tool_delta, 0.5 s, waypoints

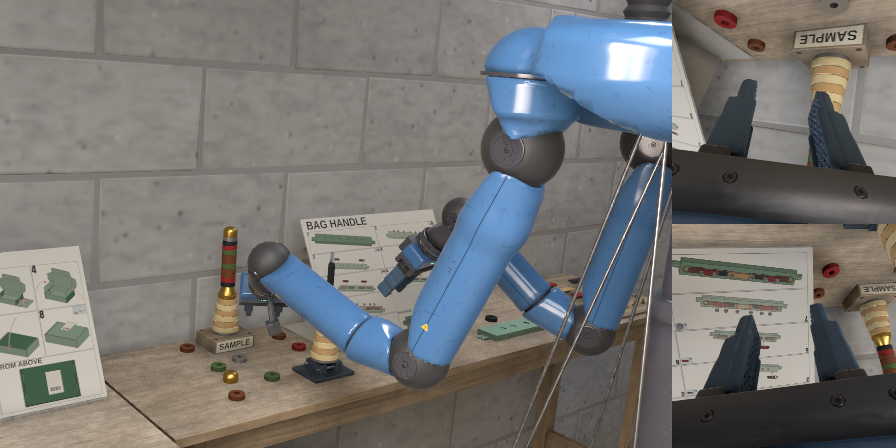R 153 455 1629, -51 78 37, -59 0 -81, 43. L -107 494 1537, -8 62 78, -99 0 -10, 45. Base. Camera 622, 2 20 98, 100 -8 0

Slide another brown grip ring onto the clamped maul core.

R518307524538505549500 L446458664515500513500 B500500500
